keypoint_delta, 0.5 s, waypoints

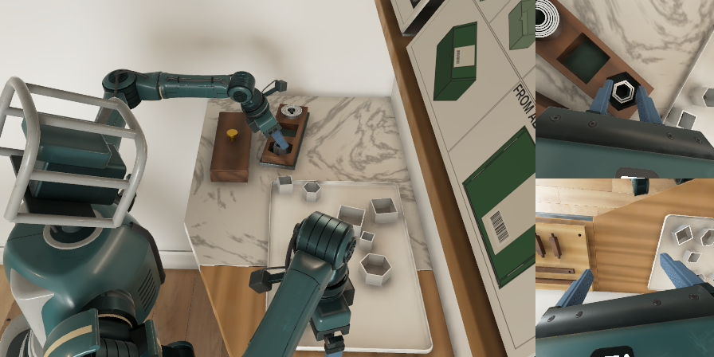R 75 739 501, 0 100 0, -27 0 96, 110. L 38 923 1244, 48 87 14, 30 -1 -95, 40. Base. Camera 986, 0 65 76, 100 0 0

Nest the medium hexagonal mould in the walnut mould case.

R499500499 L537480423493500460519500488 B500500500
